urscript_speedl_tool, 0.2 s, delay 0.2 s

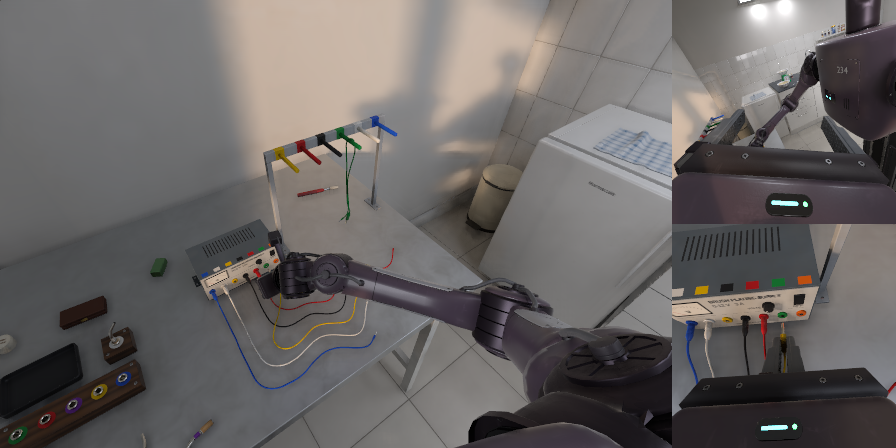R -150 649 491, -38 74 55, 82 0 57, 7. L -281 194 77, 96 7 28, 24 36 -90, 110. Camera 685, 0 69 73, 100 0 0

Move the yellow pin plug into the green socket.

speedl(in_tool([0.018, 0.000, 0.018, 0.00, 0.00, 0.00]), a=5) # right
rq_move(254) # right
speedl(in_tool([0.000, 0.000, 0.000, 0.00, 0.00, 0.00]), a=5) # left
rq_move(0) # left
